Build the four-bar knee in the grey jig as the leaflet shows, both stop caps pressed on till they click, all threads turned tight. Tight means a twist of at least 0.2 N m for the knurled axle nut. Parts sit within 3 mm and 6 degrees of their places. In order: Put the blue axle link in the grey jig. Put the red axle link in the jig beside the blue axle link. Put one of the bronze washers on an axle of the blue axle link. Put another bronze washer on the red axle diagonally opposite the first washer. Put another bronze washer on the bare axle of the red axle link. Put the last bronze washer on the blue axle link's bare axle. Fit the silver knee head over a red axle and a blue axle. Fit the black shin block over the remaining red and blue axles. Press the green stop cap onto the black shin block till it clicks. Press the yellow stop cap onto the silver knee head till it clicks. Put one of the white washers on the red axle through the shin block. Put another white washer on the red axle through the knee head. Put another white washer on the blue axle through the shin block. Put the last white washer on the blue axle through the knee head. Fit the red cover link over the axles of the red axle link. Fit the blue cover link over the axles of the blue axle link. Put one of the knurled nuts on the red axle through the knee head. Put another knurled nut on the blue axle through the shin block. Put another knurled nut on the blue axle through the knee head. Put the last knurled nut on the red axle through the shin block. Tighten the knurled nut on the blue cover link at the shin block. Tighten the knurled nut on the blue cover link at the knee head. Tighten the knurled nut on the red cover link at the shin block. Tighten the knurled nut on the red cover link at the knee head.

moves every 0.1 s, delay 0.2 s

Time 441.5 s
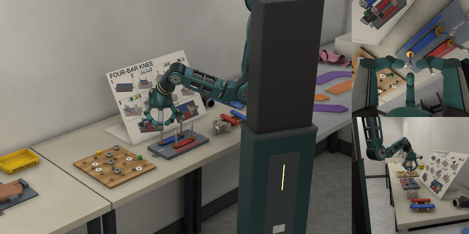C525 R486737738500600500587501451028t500477637i519511636m481511637e566696726

hold
R500500500t500498502i502501503m498501502
Rt500485511i513508512m487508511
Rt500467517i533519518m467519518
Rt500450513i545526513m454526513
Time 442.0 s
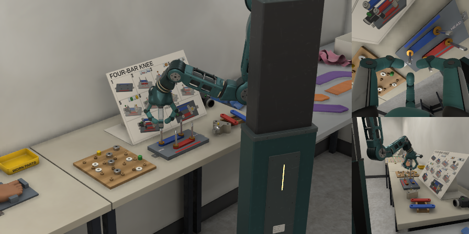C525 R487736738500600500587500451032t500475638i521512638m479512638e566696726

Rt500460505i539523504m461523504
Rt500473498i523513498
hold
hold
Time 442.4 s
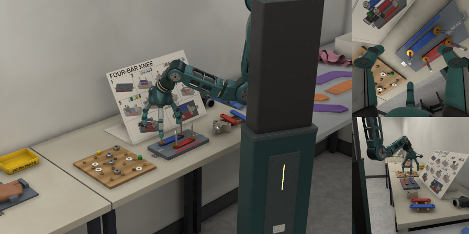C525 R487736738500600500587500451139t500424654i568539654m432539654e565696726

Rm499501499
hold
R502496502500501500500t500510500i496497499m504497499
R506489504500503500500t500513500i491495500m509495500
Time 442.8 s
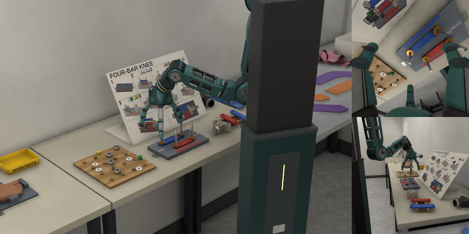C525 R487736738500600500587500451148t500416652i573542653m427542653e565696726

R512487508500508500500t500511500i491495500m510494500
R518491511500514500500t500507500i491495500m510494500
R523495514500519500500t500505500i491495500m510494500
R527498517500522500500t500504500i491495500m510494500
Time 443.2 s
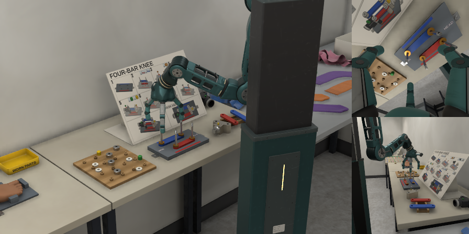C525 R490732741500600500583500444128t500429653i563537653m437536653e566696726

R530499518500524500500t500505500i491495500m510494500
R530500519500525500500t500506500i491495500m510494500
R530500519500525499500t500508500i491495500m510494500
R531501519501525499500t500508500i490494500m510494500
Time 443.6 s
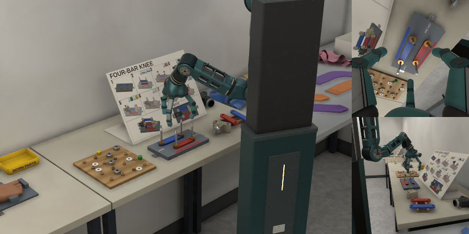C525 R502731748499600500560500420105t500436653i552530653m450529653e573697726

R531501519501525499500t500508500i490494500m510494500
R531501519500525499500t500508500i490494500m510494500
R530500519500525500500t500508500i490494500m505497500
R530500519500526500500t500510500i495497500m505497500
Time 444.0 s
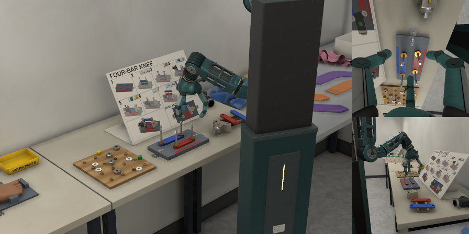C525 R515732756500600500527500404080t500446653i541523653m462522653e580696724

R530500519501525499500t500512500i495497500
R530501519501525499500t500505499i498499499m502499499
R530502519500525499500t500508498i487493496m512493496
R530503519500525499500t500503500i499499500m501500500
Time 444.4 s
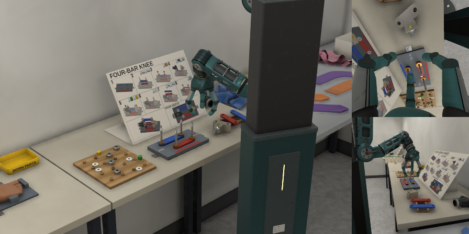C525 R528732764500600500489500401061t500459653i533519653m468519653e583696721

R527505518500523499500t500504500i496498500m504498500
R523509515500520499500t500501501i505503502m495503502
R518513512501516500500
R514519508501510500500i503502500
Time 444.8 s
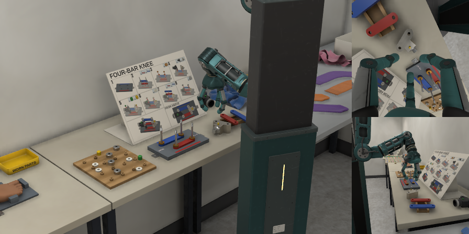C525 R540734771500600499455499411051t500463652i528516652m472516652e583696718

R509522505500505499500
R504522503
R501516501
hold
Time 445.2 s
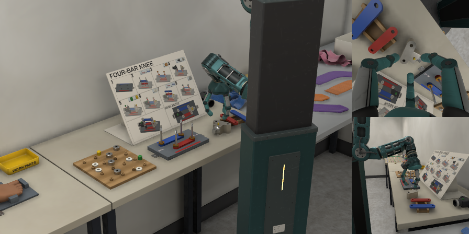C525 R545742775500600499444500417056t500463653i531518652m469518653e583695716

hold
R500500500
hold
R500503500
R500507499
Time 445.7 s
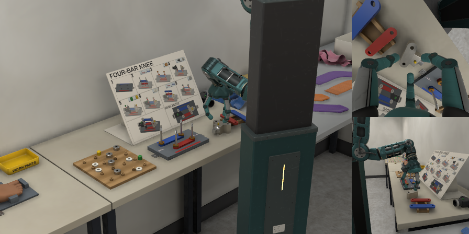C525 R546745775500600500444500417056t500463653i531518652m469518653e583695716

R500512499
R500517499
R500518500
R500516500
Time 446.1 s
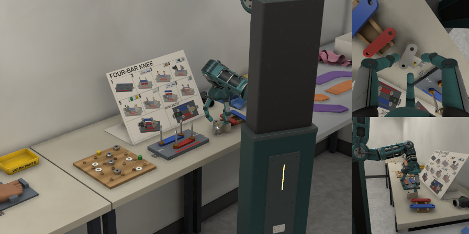C525 R546748775500600500444500417056t500463653i531518652m469518653e584695715

R500511500
R499507500
R500504500
hold
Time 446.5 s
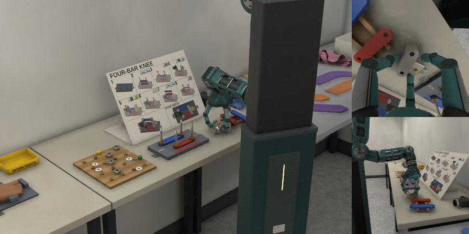C525 R546754775500600500444500417056t500463653i531518652m469518653e584695715

hold
hold
Rt500505500i496498500m505497500
hold
Rt500505500i496498500m505497500
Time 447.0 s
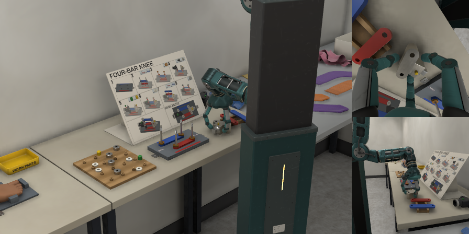C525 R546755775500600500444500417055t500464653i531518652m469518653e584695715

Rt500505500i496498500m505497500
Rt500505500i496498500m505497500
Rt500500499m505497500
Rt500501499i499500500m502499499
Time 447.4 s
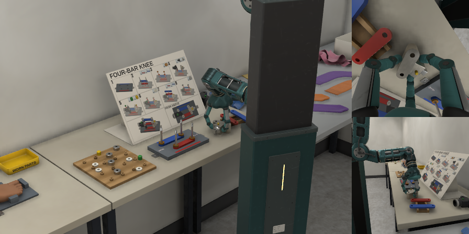C525 R546755775500600500444500417043t500470653i526515652m475514653e584695715

Rt500512496i487493495m513492494
Rt500522491i475486487m525485485
Rt500527487i468481479m533481478
Ri469482481
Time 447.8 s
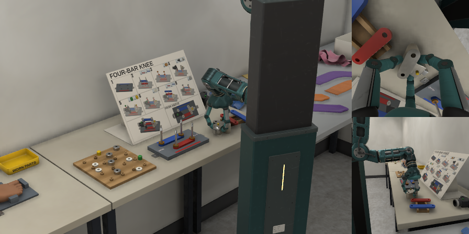C525 R546755774500600500444500417037t500473652i524514652m477513652e584695715

hold
Rt500523489i470483482
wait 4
R500498500
Ri470484482
Ri470484482
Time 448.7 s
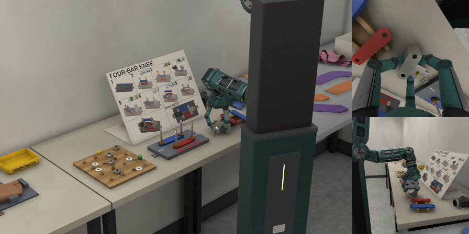C525 R546755775500600500444500417034t500475651i523513651m478513652e584695715

Ri470484482
Ri470485482
R500498500i470485482m533482479
R500492500i470485482m533482479
R499486500i470485482m533482479
R497480501501502502500i469485482m533482479
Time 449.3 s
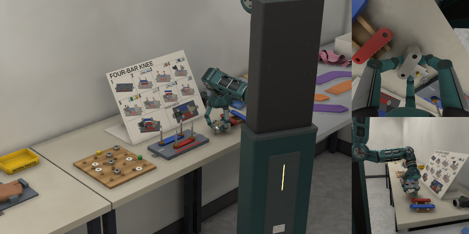C525 R546755775500600500444500417034t500475651i523513651m478513652e584695715

R495476502501504504500i469485482m533482479
R494480503502511509500i469485482m533482479
R492487504503519515500i469486482m533482479
R489491505503528521500i469486482m533482479
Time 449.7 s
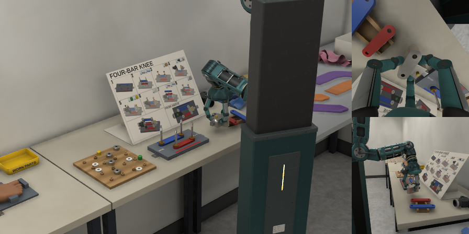C525 R544746775496600501440498420034t500475651i523513651m478513652e584695715

R485491507502534525500i469486482m533482479
R481491508500538527500i469486482m533483479
R478492509499540527500i469486482m533483479
R476493510497540526500i469486482m533483479
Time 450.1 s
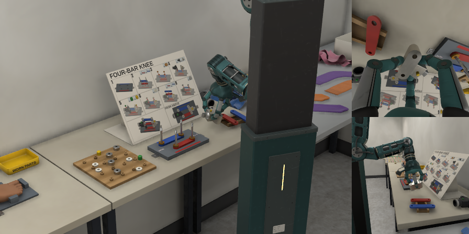C525 R538742778467594513416477451034t500475651i523513651m478513652e584695713

R475494511495541526500i469486482m533483479
R473494511492542525500i469487482m533483479
R471493509490542523500i469487482m533483479
R469490505487541521500i469487482m533483479
